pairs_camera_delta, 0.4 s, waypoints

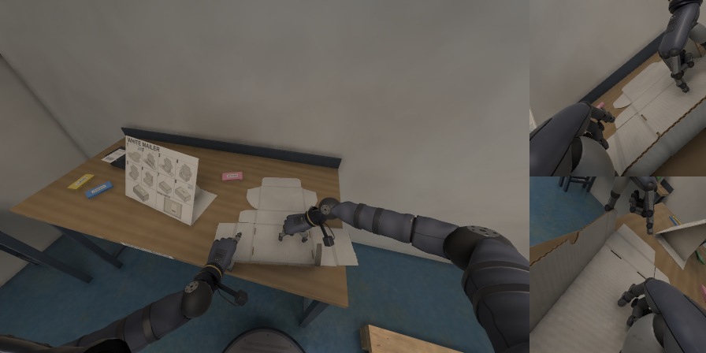R 108 251 705, 0 72 69, -100 -4 4, 52, tips 15 0 124, 15 90 125, 6 43 74, -10 40 66, -21 39 60. L -104 265 629, 10 37 93, -21 92 -34, 72, tips 15 13 123, 15 -106 124, 6 -44 74, -9 -40 66, -21 -39 59. Base. Head 6 43. Camera 1482, 0 -73 -68

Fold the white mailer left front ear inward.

R: position x=+4 y=+18 z=+17 rotation rx=-1.0 ry=+2.4 rz=-2.2 grip=+2 thumb thumb_x=+0 thumb_y=+1 thumb_z=+0 index index_x=+0 index_y=+6 index_z=+0 middle middle_x=+0 middle_y=+0 middle_z=+0 ring ring_x=+0 ring_y=+0 ring_z=+0 little little_x=+0 little_y=+0 little_z=+0 | L: position x=+1 y=+0 z=+8 rotation rx=+0.1 ry=-0.1 rz=+0.0 thumb thumb_x=+1 thumb_y=+0 thumb_z=+0 index index_x=+0 index_y=+0 index_z=+0 middle middle_x=+0 middle_y=+0 middle_z=-1 ring ring_x=+0 ring_y=+0 ring_z=+0 little little_x=+0 little_y=+0 little_z=+0
